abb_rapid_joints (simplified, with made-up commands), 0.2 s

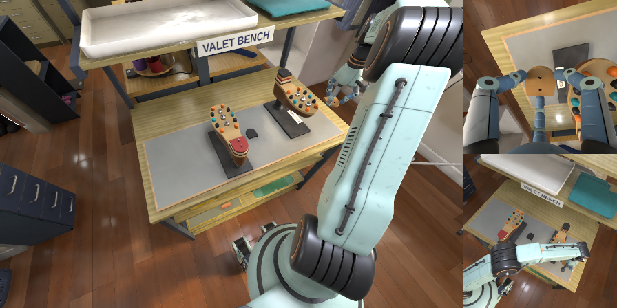R joints 50 35 71 6 68 -99, 381 -451 191, 0 -2 -100, 68 74 -1, 52, tips 0 -33 146, 30 17 146, -30 17 146. Torso joints 266. Base. Camera 36 181 661, 49 -22 -84, -41 -91 0
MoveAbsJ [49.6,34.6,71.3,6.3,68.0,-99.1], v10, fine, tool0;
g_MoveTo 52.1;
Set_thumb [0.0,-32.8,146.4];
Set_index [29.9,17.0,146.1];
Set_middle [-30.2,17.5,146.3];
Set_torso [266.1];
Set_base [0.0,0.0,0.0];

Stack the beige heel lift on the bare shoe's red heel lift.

MoveAbsJ [48.0,26.5,78.6,6.4,69.3,-99.0], v300, fine, tool0;
g_MoveTo 37.3;
Set_thumb [0.0,-26.9,144.9];
Set_index [23.2,12.7,144.0];
Set_middle [-22.5,13.0,144.2];
